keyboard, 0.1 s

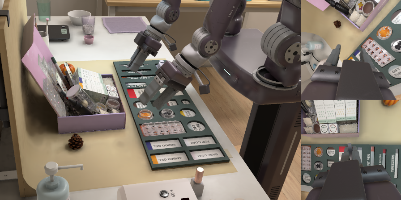R -11 579 1152, -47 84 -26, -42 5 91, 13. L 51 541 871, -58 80 -13, 60 53 59, 63. Base. Camera 674, 5 52 85, 100 -9 0

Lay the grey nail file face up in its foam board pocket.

R> d1 f2 w4 i1 e1 l3 x2 L> d3 f1 s8 i2 q4 l3 x3
